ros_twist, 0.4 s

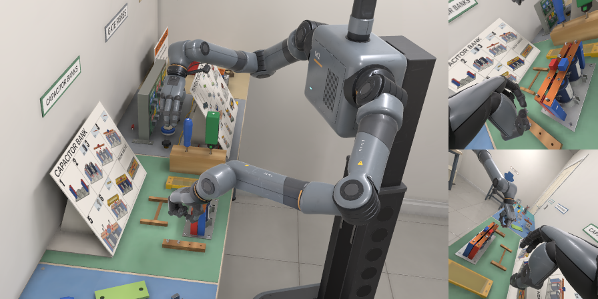R 527 -189 244, 9 19 -98, 42 88 21, 59, tips 17 9 124, 27 84 125, 6 84 125, -13 40 66. L 548 114 89, 2 -4 -100, -64 77 -4, 0, tips 17 -35 107, 25 -55 109, 6 -44 72, -13 -40 65. Base. Camera 799 1281 1056, -25 -82 -52, -97 25 6

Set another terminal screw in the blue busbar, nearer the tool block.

right_twist: {linear: {x: 0.000, y: 0.000, z: 0.000}, angular: {x: 0.00, y: 0.00, z: 0.00}}
right_gripper: {position: 0.059}
right_thumb: {thumb_x: 0.000, thumb_y: 0.000, thumb_z: 0.000}
right_index: {index_x: 0.000, index_y: 0.000, index_z: 0.000}
right_middle: {middle_x: 0.000, middle_y: 0.000, middle_z: 0.000}
right_ring: {ring_x: 0.000, ring_y: 0.000, ring_z: 0.000}
left_twist: {linear: {x: -0.071, y: -0.153, z: 0.136}, angular: {x: 0.03, y: 0.09, z: 0.05}}
left_gripper: {position: 0.000}
left_thumb: {thumb_x: 0.000, thumb_y: 0.000, thumb_z: 0.000}
left_index: {index_x: 0.000, index_y: 0.000, index_z: 0.000}
left_middle: {middle_x: 0.000, middle_y: 0.000, middle_z: 0.000}
left_ring: {ring_x: 0.000, ring_y: 0.000, ring_z: 0.000}
cmd_vel: {linear: {x: 0.000, y: 0.000}, angular: {z: 0.000}}
